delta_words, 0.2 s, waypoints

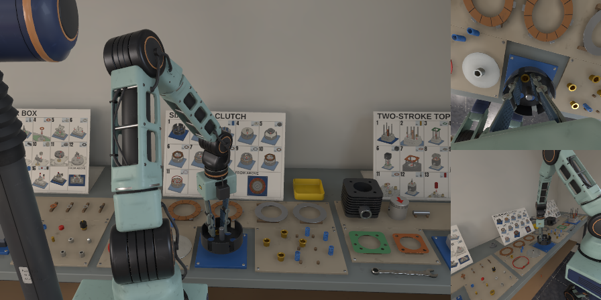R -34 763 970, -1 100 1, 90 0 44, 24. Base. Camera 824, -1 47 88, 100 2 0

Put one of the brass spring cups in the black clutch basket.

R up 1 tipaway 0 open 3 B500500500
